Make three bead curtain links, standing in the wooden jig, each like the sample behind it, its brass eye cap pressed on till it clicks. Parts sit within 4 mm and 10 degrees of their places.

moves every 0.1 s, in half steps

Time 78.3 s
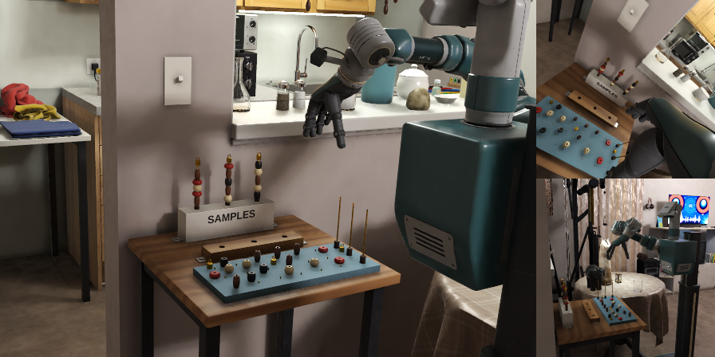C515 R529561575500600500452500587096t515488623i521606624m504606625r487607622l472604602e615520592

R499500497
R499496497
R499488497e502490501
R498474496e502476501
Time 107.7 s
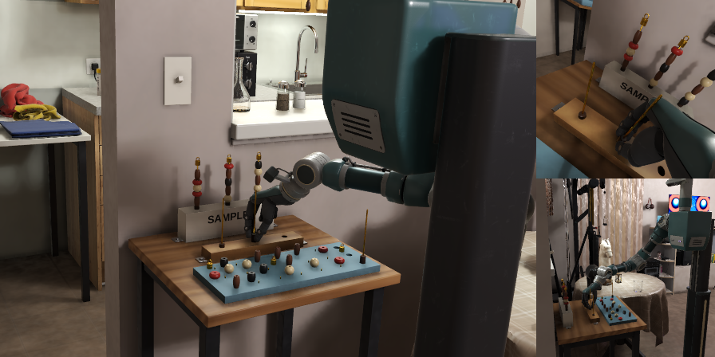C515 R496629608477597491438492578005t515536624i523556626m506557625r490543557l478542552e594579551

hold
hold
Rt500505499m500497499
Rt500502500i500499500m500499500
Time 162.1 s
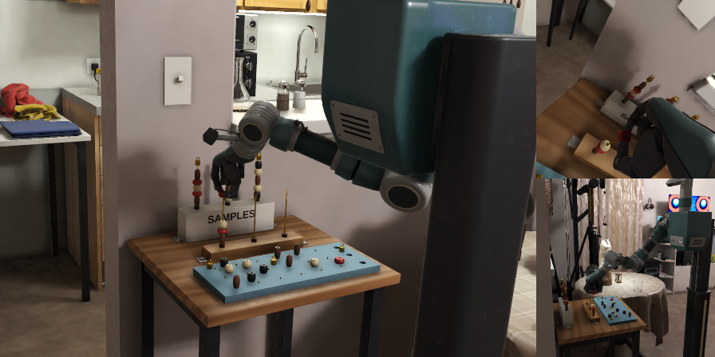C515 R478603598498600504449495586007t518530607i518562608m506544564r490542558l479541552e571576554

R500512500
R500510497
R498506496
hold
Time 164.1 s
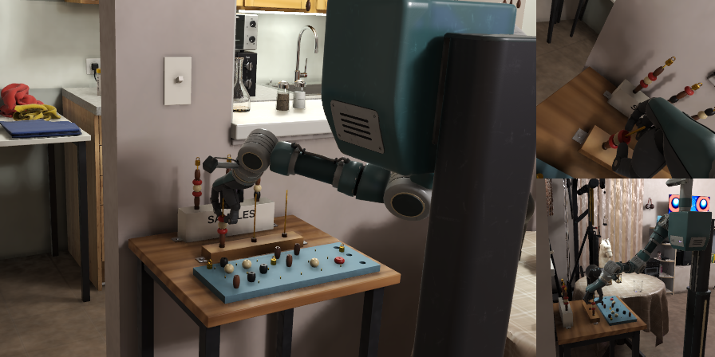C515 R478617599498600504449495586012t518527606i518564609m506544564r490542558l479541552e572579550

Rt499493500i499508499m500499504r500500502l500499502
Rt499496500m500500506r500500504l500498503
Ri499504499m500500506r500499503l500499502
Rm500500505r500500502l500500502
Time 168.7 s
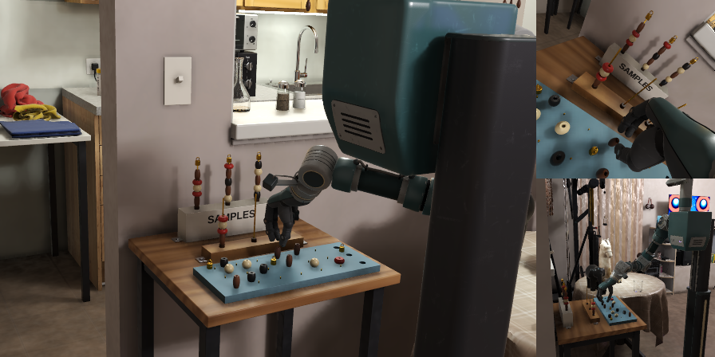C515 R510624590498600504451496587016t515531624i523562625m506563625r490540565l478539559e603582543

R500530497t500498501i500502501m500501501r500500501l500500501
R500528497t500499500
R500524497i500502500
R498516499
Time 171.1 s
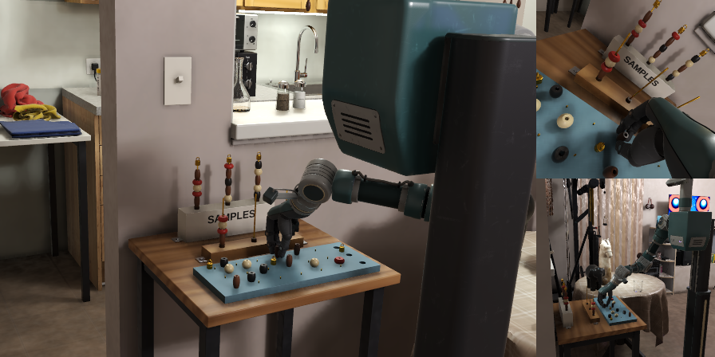C515 R510629590498600504451496587005t515536624i524559626m506555625r490540563l479539556e603583541

R494456498l500501498
R480442501500498500500
R459432503t501507499r500501499l500501499e464490531
R442426506e443488536
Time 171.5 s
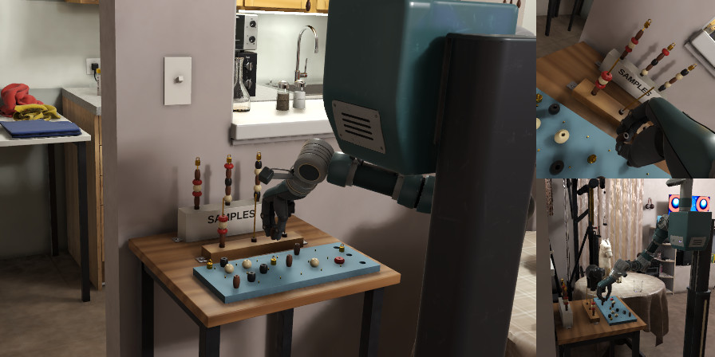C515 R506618591498600504450495587005t514535624i524558625m506555625r490540560l479540554e599582545

R435426508e431488535
R433428509t502507498r500501499l500500499e428486532
R434428507
R435430508
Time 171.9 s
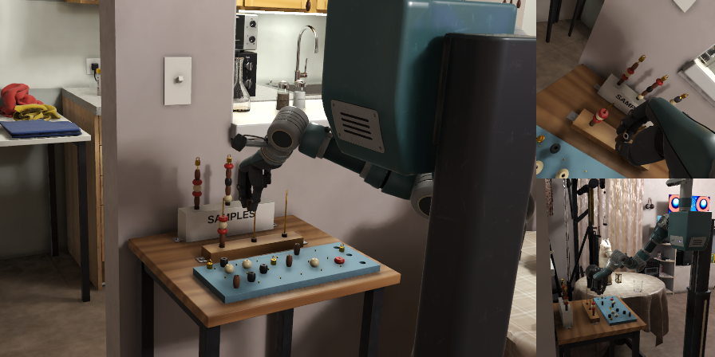C515 R491602593498600504450496587005t515536625i524558626m506555625r490541559l478540553e583579552

R436438511500498500500
R442456516
R456476518
R472490512
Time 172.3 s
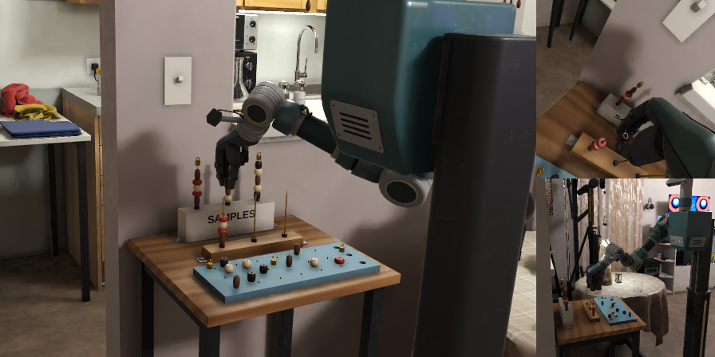C515 R479593597498600504449496586005t515536625i524558626m506555625r490541559l478540553e570574557

R489496505
hold
hold
hold
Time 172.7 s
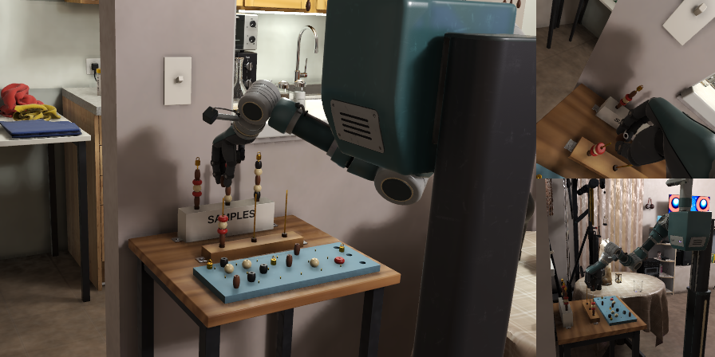C515 R478592598498600504449496586005t515536625i524558626m506555625r490541559l478540553e568573557

hold
R498500496m500499500
R496500495
hold
R498500496
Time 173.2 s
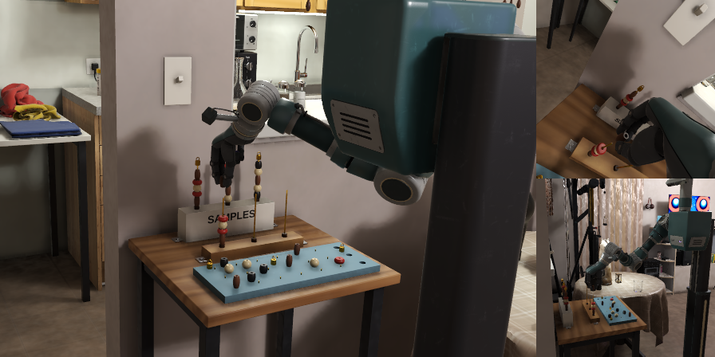C515 R478592598498600504449496586005t515536625i524558626m506555626r490541559l478540553e568573557

R500500497
hold
R500500497
R501510496
R501520496
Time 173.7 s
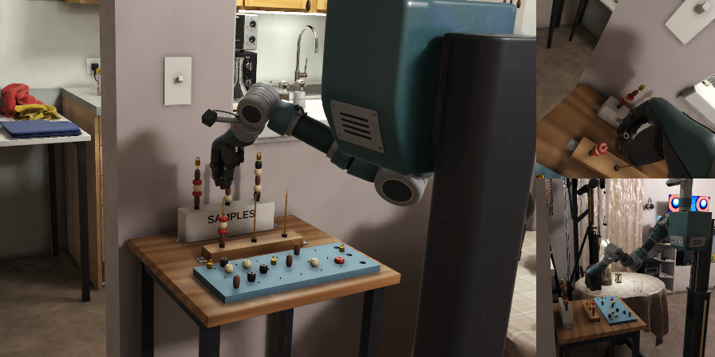C515 R478594597498600504449496586005t515536625i524558626m506555626r490541559l478540553e568574556

R502524497
R503522500
R502518501
R502514501
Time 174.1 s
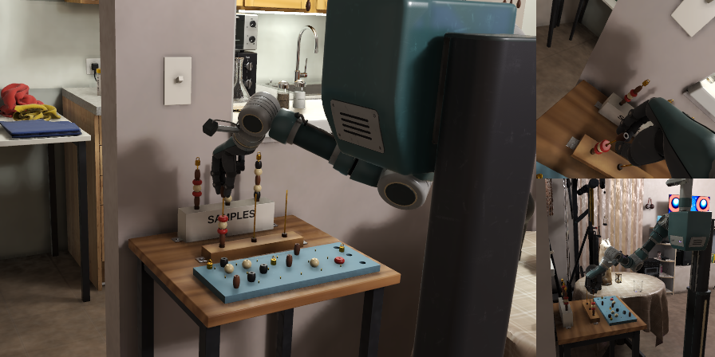C515 R478599598498600504449496586005t515536625i524558626m506555626r490541559l478540553e570575555

R501512498
R500510497
R498506496
hold
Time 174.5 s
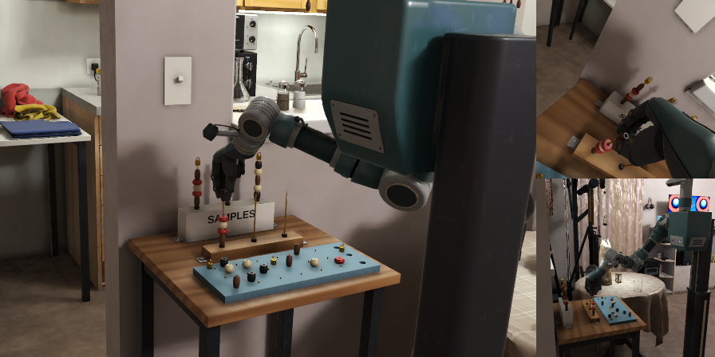C515 R478601598498600504449496586005t515536625i524558626m506555626r490541559l478540553e570576554

hold
hold
R500516497
R500534497
R500542497
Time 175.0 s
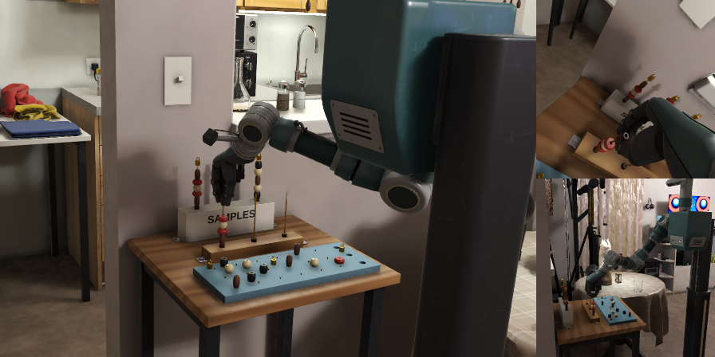C515 R478604598498600504449496586005t515536625i524558626m506555626r490541559l478540553e571576553

R498538499
R500524497
R500506497
hold
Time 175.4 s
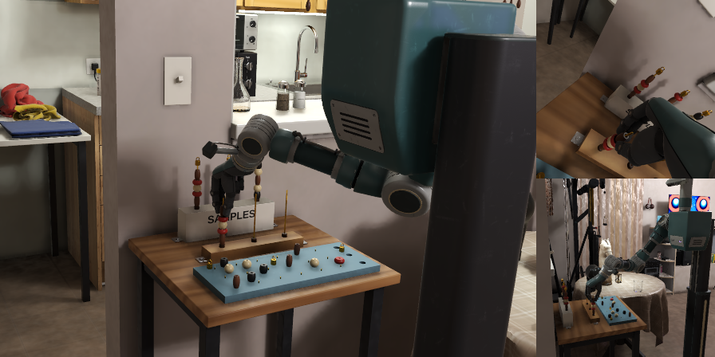C515 R478610598498600504449496586005t515536625i524558626m506555626r490541559l478540553e571578552

hold
hold
hold
hold
hold
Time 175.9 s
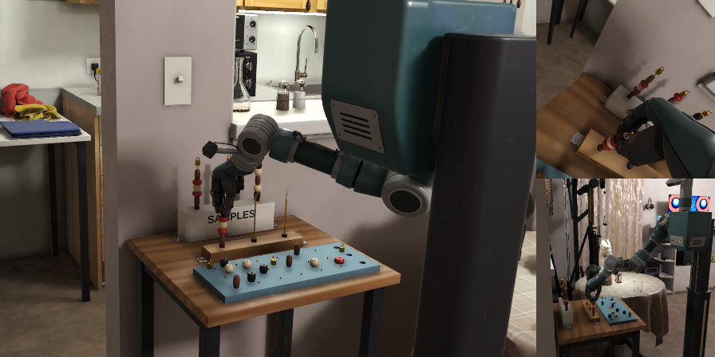C515 R478610598498600504449496586005t515536625i524558626m506555626r490541559l478540553e571578552

R501498498
Rt501505499i500497499
Rt500501500i500499500m500499500
Rt500499500i500501500m500501500
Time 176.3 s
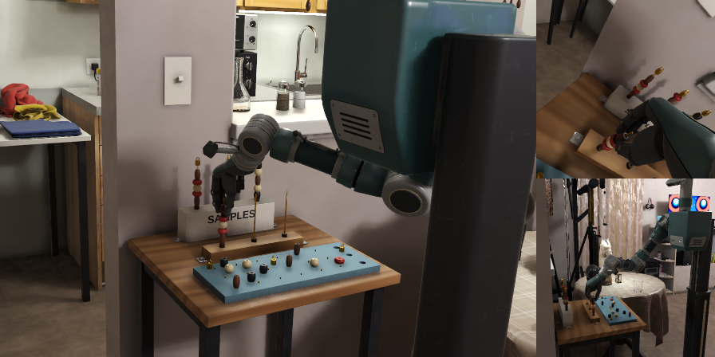C515 R478609598498600504449496586007t515535625i524559626m506555626r490541559l478540553e571578552

Rt500499500i499501500m500502500
Rt500498500i500502500m500503500
Rt500497500i500503500m500503500
Rt500494500i500506500m500508500r500500502l500500502
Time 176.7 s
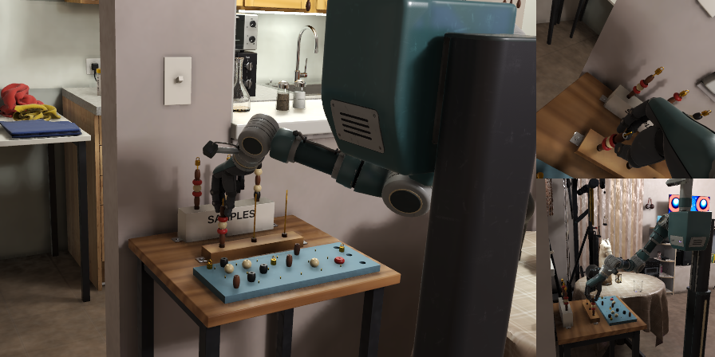C515 R478609598498600504449496586013t515532625i524562626m506559626r490541559l478540553e571578552

Rt500496500i500503500r500498503l500500503
Rm500504500r500498503l500500503
Rr500499503
Rt500500499l500500502
Rr500500502
Rr500500502
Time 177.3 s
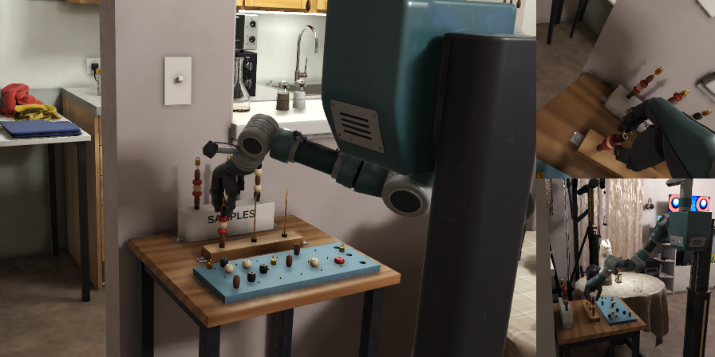C515 R478609598498600504449496586020t515529624i524564626m506565626r490539565l478540558e571578552

Rr500501502l501499502
R500494497
R500478497e499492512
R506462499
R519460501
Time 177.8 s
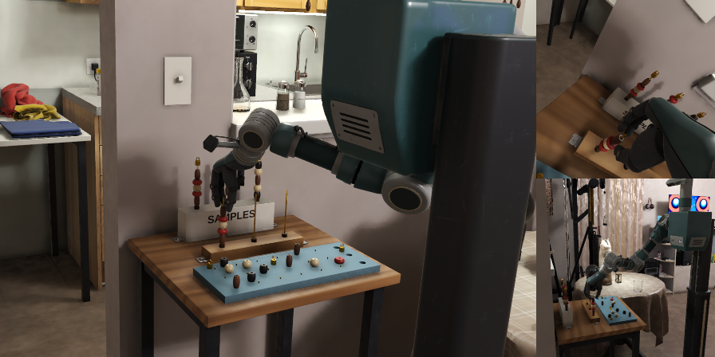C515 R479605598498600504449496586020t515529624i524564626m506565626r490540566l479539560e572576554

R532470496
R542486476
R548504456500502500500
R557518444
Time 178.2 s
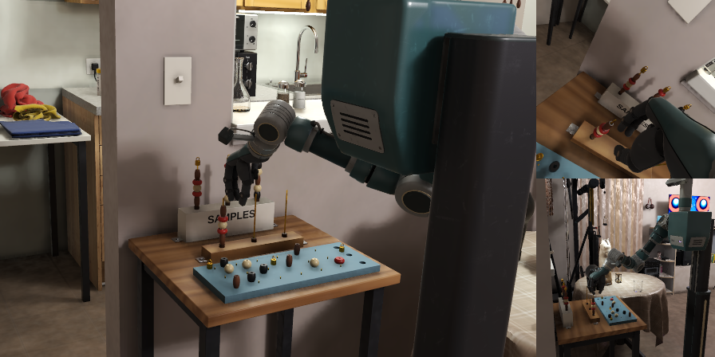C515 R487602594498600504450495586020t515529624i524564626m506565626r490540566l479539560e580579552

R567530444
R572540450e581516469
R566546459e577510471
R551556470e562508471
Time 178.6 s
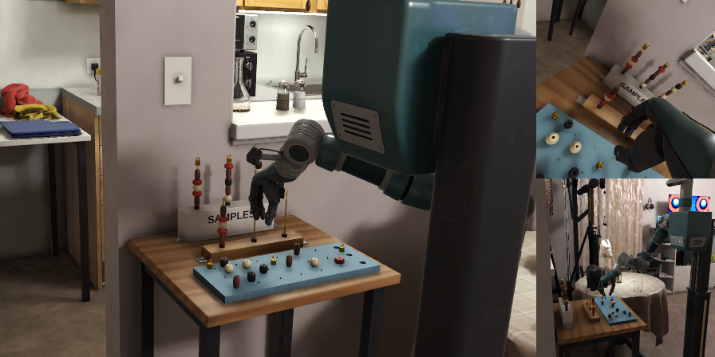C515 R502610584497600504450495587020t515529624i524564626m506565626r490540566l479539560e596582545

R534558480e544506472
R516552487e524504480
R506538495e511504488
R502520497e503502495
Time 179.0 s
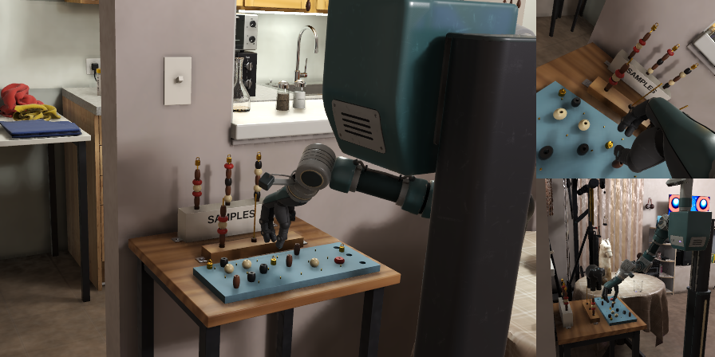C515 R507621581498600504450496587020t515529624i524564626m506564626r490540566l479539560e602584541

Re503500500
hold
hold
R498514499
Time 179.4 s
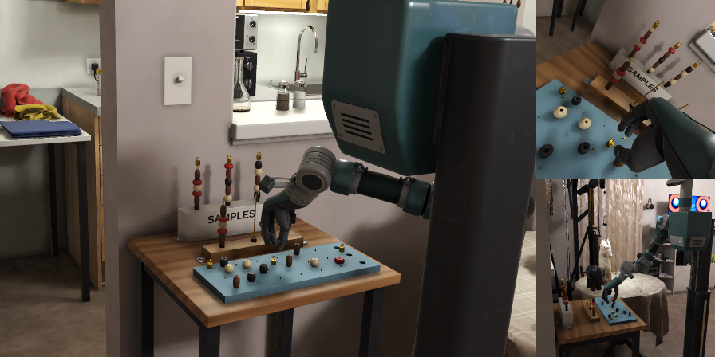C515 R507622581498600504450496587020t515529624i524564626m506564626r490540566l479539560e603584540

R498528499500502500500
R500534497
R500532497
R500526497
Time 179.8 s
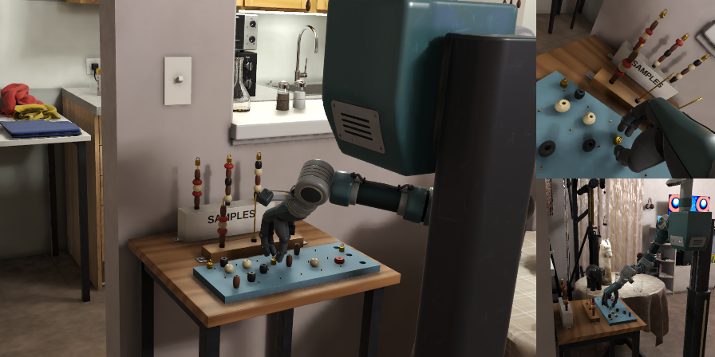C515 R507629581498600503451496587020t515529624i524564626m506564626r490540566l479539560e602585538

R500520497
R498510496
hold
hold
hold
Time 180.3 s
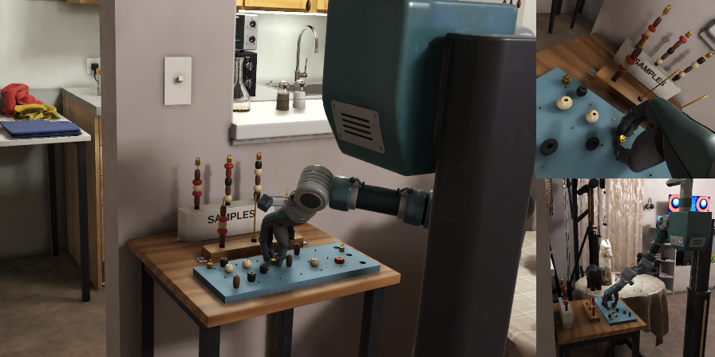C515 R507631581498600504451496587020t515529624i524564626m506564626r490540566l479539560e602585538

Rt500504500i500493499m500494499
hold
Ri500494500m500494500
Rt500503500i500496500m500495500
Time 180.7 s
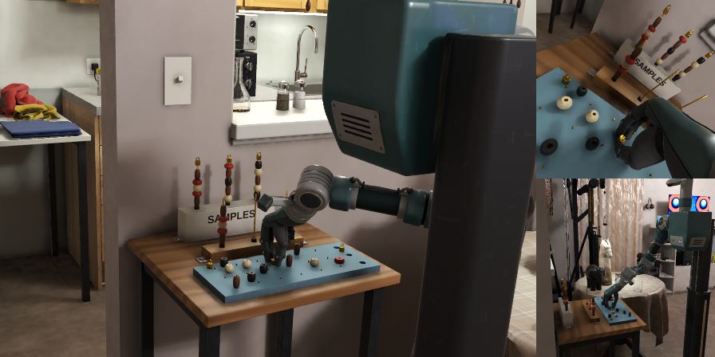C515 R507631581498600503451496587009t515533624i524557625m506558625r490540566l479539560e602585538

Rt500503500i500495500m500495500
Rt500503500i500495500m500495500
Rt500499500m500499500
Rt501504499i499499499m500498499r500500499l500500499
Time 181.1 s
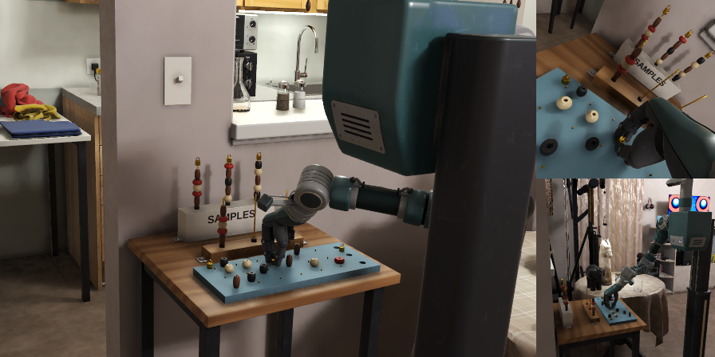C515 R507631581498600504451496587005t515533624i524553626m507554626r490540566l479539560e602585538

Rt501507498i499499499r500500497l500500497
Rt501508498i499498499m500497499
R500494497r500500497l500500497
R500486497t500506499i499496499r500500497
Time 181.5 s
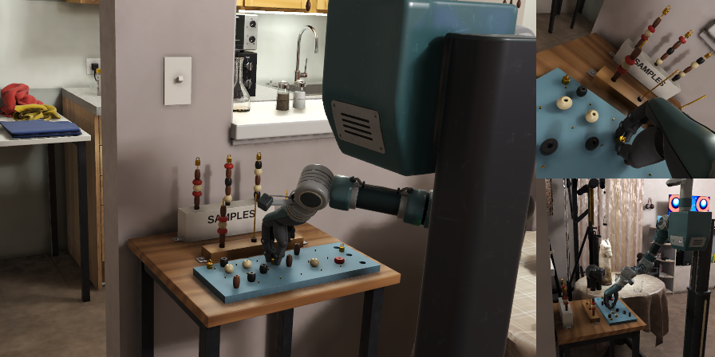C515 R507630581498600503451496587004t515535624i524554626m507554626r491540562l479539556e602585538

R497470500l500501498
R494454501r499501498
R481440506e481490526
R462430515
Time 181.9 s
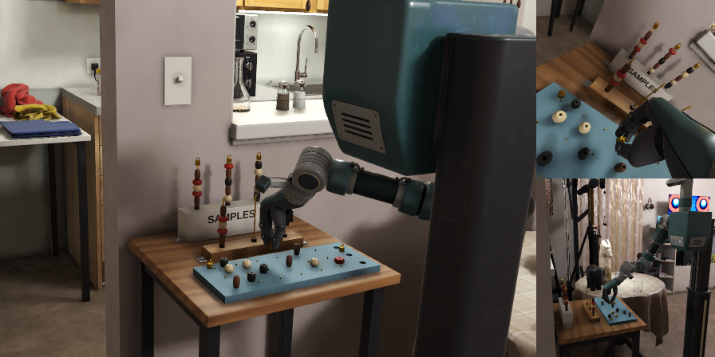C515 R505620583497600504451496587004t515535625i524554626m507554626r490541560l478540555e600584541

R447426523
R439426528
R438426529500498500500
R439426528
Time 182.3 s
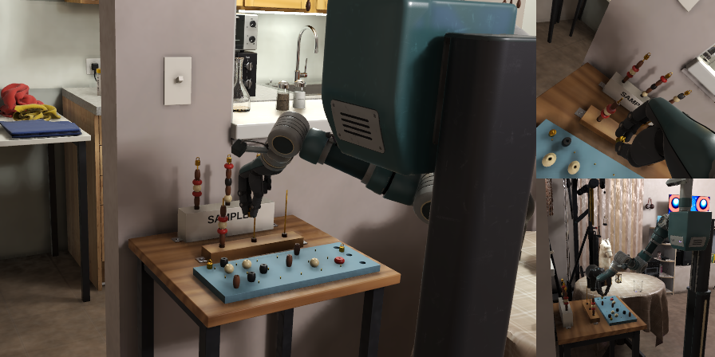C515 R492604589498600503450496587004t515535625i524554626m507554626r490541560l478540555e586581549

R440432529
R440440529
R448456529
R461478527
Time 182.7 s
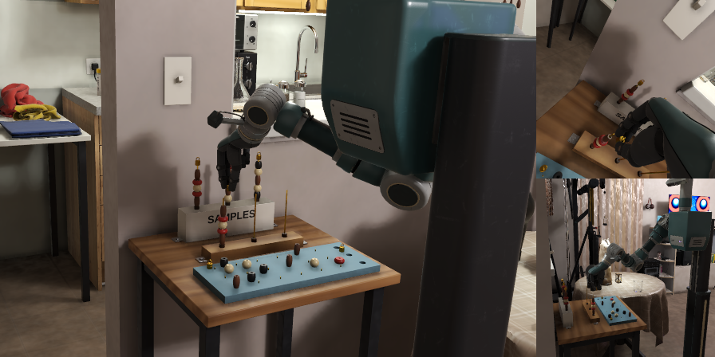C515 R480593596498600503450496586004t515535625i524554626m507554626r490541560l478540555e571575555

R477492518
R491496506
hold
hold
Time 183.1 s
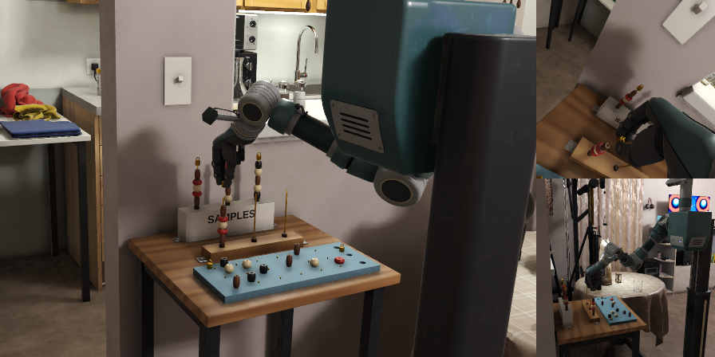C515 R478592598498600504450496587004t515535625i524554626m507554626r490541560l478540555e568574556

hold
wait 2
R500502497
hold
hold
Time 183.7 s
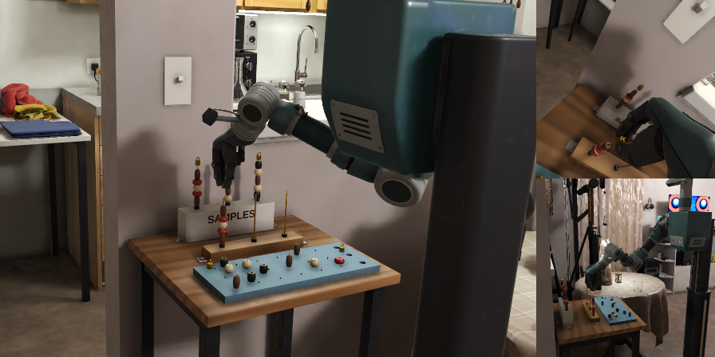C515 R478593598498600504450496587004t515535625i524554626m507554626r490541560l478540555e568574556

hold
R498510496
R498520496
R497524498e504502501
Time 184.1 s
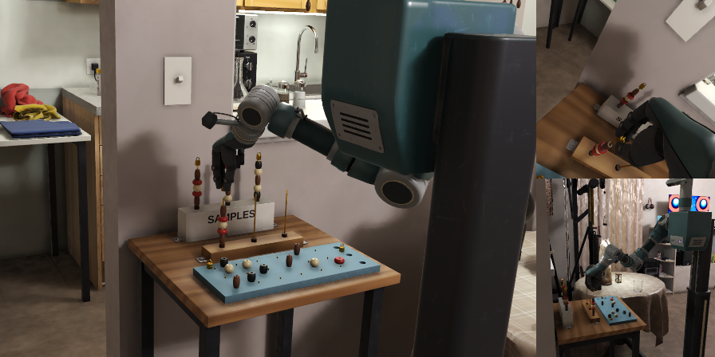C515 R478595598498600504450496586004t515535625i524554626m507554626r490541560l478540555e569575555

R498520499
R499516502i499497499m499496498r500501499l501500499
R499514502
R500512500
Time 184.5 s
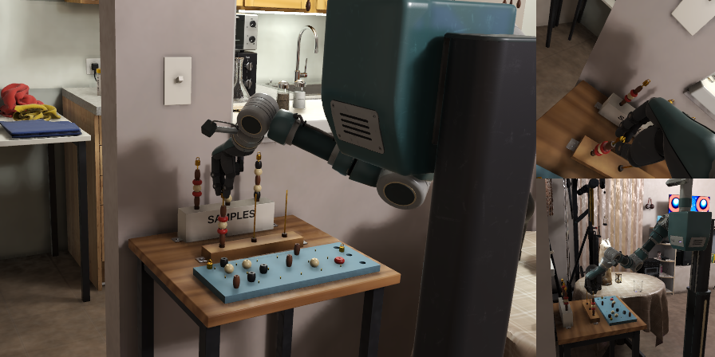C515 R478599598498600504450496587004t515535625i524554626m506554626r490542559l479540554e569575555

R500510497
R501506496
hold
hold
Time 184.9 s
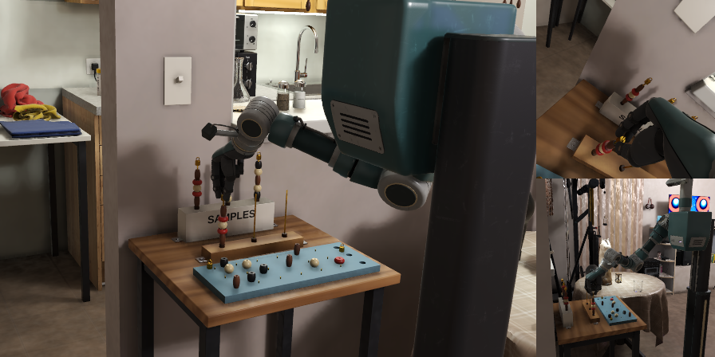C515 R478601598498600504450496586004t515535625i524554626m506554625r490542559l479540554e570575555

hold
R500504497t501510497i499495498m500496498r500500499
R500506497t501512496m500495497r500501498l500501499
R500508497i499495498l500501498
R500510497r500501498
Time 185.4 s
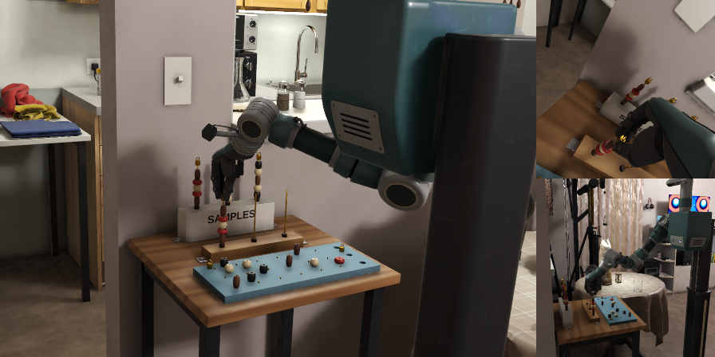C515 R478601599497600504450495586002t515536624i524554626m506554625r490543558l478541552e570575555

hold
hold
Rt500508498i499496499m500496499
Rt500503499i500499499m500498499
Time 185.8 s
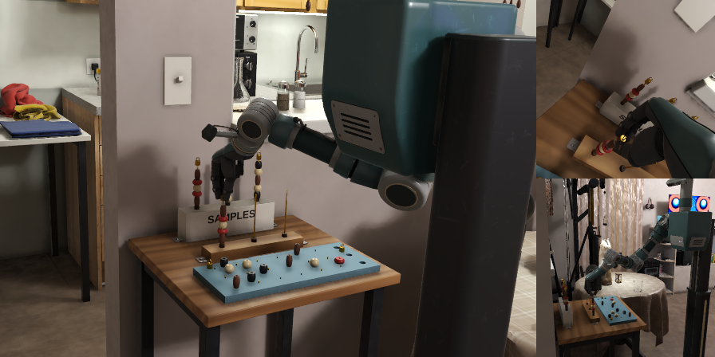C515 R478601599497600504450495587003t515536624i524554626m507554625r490543557l478541552e570575555

Rt500499500i500501500m500501500
Rt500499500
Rt500499500i500502500m500502500
R498500496t500498500i500502500m500503500
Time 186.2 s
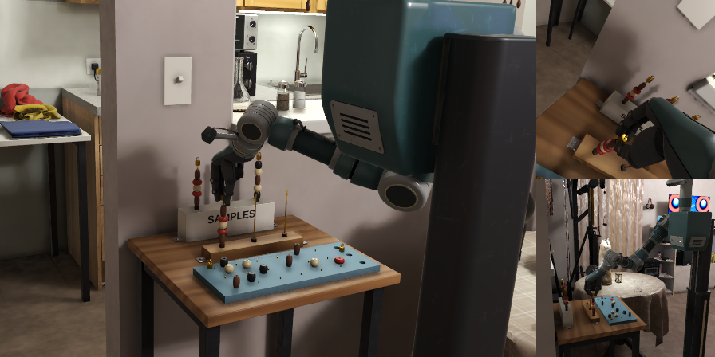C515 R478602599498600504450496587007t515534624i524556626m506556625r490543557l478541552e570576554

Rt500496500i500506500m500506500r500499502l500499501
Ri499506500r500498504l500499504
Rt500499500r500499503l500499503
Rl501498503
